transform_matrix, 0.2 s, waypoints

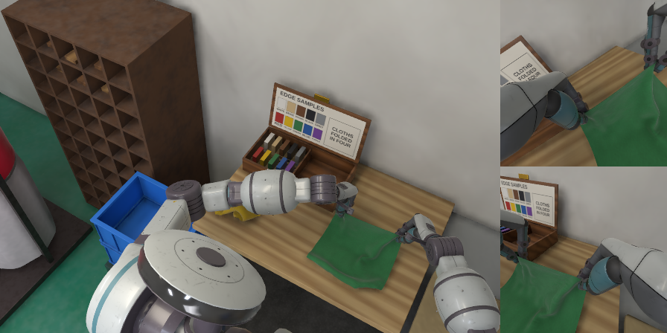R 786 -270 112, 1 43 -90, 99 11 7, 0, tips 20 49 154, 31 61 154, 7 61 154. L 782 -63 102, -1 -8 -100, -99 10 0, 0, tips 17 -49 153, 31 -58 153, 4 -62 155. Base. Camera -220 -305 1524, 54 34 -77, 52 -85 -1
right matrix: -0.132 0.991 0.011 0.786 0.896 0.115 0.430 -0.270 0.425 0.066 -0.903 0.112; gripper: 0.000; thumb: 0.020 0.049 0.154; index: 0.031 0.061 0.154; middle: 0.007 0.061 0.154
left matrix: -0.104 -0.994 -0.011 0.782 -0.991 0.105 -0.082 -0.063 0.083 0.002 -0.997 0.102; gripper: 0.000; thumb: 0.017 -0.049 0.153; index: 0.031 -0.058 0.153; middle: 0.004 -0.062 0.155
base: 0.000 0.000 0.000

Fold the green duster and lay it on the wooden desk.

right matrix: -0.131 0.991 0.014 0.801 0.896 0.112 0.429 -0.271 0.424 0.069 -0.903 0.099; thumb: 0.026 0.083 0.139; index: 0.028 0.039 0.145; middle: 0.007 0.050 0.148
left matrix: -0.104 -0.995 -0.007 0.796 -0.991 0.104 -0.083 -0.064 0.084 -0.002 -0.996 0.089; thumb: 0.026 -0.081 0.139; index: 0.028 -0.040 0.145; middle: 0.007 -0.050 0.148
